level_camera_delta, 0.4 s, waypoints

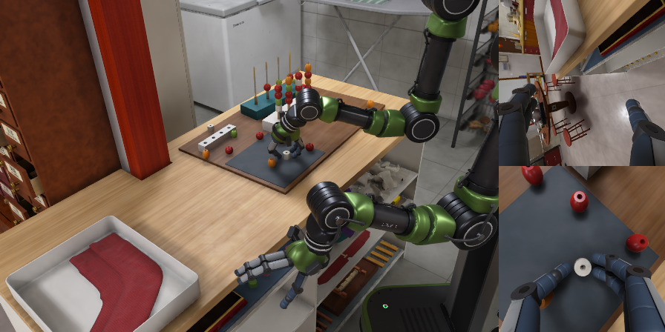R 72 827 1289, 3 92 38, 98 -9 16, 29, tips 0 -24 146, 12 23 146, -12 23 146. L -13 759 658, -78 60 -20, 58 80 15, 126, tips 0 75 145, 12 -74 147, -12 -74 147. Base. Camera 861, -3 56 83, 100 6 0

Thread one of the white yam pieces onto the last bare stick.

R500500500500500500485t500509500i500493500m500493500 L500500500 B500500500
